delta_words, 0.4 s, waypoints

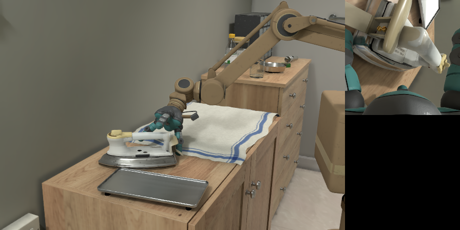R -36 456 1248, -38 57 -72, -80 -60 -5, 133, tips 0 -80 120, 70 40 120, -70 40 120. Camera 526, 0 29 96, 100 -1 0

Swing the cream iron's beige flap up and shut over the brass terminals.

R left 4 down 2 away 2 tipaway 2 cw 5 tipleft 1t500499500m500500500
